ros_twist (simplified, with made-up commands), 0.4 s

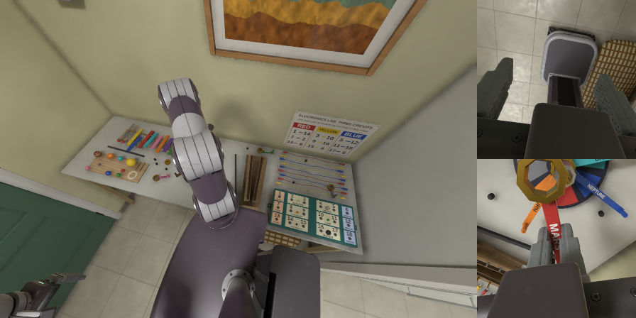R 292 -492 224, 0 1 -100, 79 -61 0, 13. L 423 159 312, 0 0 -100, 0 -100 0, 94. Base. Head -75 58. Camera -40 -69 923, 14 -51 -85, -97 -26 0

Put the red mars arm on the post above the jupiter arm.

right_twist: {linear: {x: 0.010, y: -0.049, z: -0.096}, angular: {x: 0.00, y: 0.00, z: 0.00}}
right_gripper: {position: 0.000}
left_twist: {linear: {x: 0.000, y: 0.000, z: 0.000}, angular: {x: 0.00, y: 0.00, z: 0.00}}
left_gripper: {position: 0.094}
cmd_vel: {linear: {x: 0.000, y: 0.000}, angular: {z: 0.000}}
head: {pan: 0.00, tilt: 0.00}
